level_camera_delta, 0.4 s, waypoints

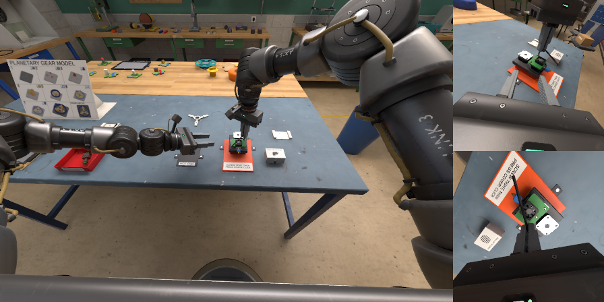R 75 422 482, 0 100 0, -80 0 60, 3. L -72 421 447, 84 34 41, 44 0 -90, 42. Base. Head 1 48. Camera 522, 0 74 68, 100 0 0

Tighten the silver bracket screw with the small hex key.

R500503500500509500497 L500500500 B500500500
